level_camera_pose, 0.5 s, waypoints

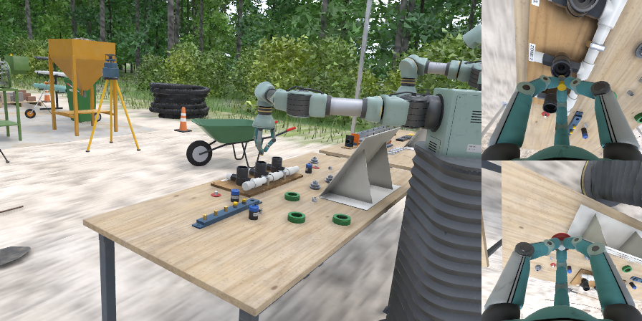R 745 192 1722, 0 100 0, -73 0 -68, 6, tips 0 -11 145, 10 5 146, -10 5 146. L 111 338 1600, 0 100 0, 99 0 12, 10, tips 0 13 146, 11 -6 146, -11 -6 146. Base. Camera 484, 1 24 97, 100 -6 0
R686548680500600500427500432006t500500500i500500500m500500500 L528585650500600500599500512010t500500500i500500500m500500500 B500500500

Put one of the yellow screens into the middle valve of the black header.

R686548680500600500427500432000t500509495i486492492m515491490 L528590650500600500599500512000t500490495i486508492m514508492
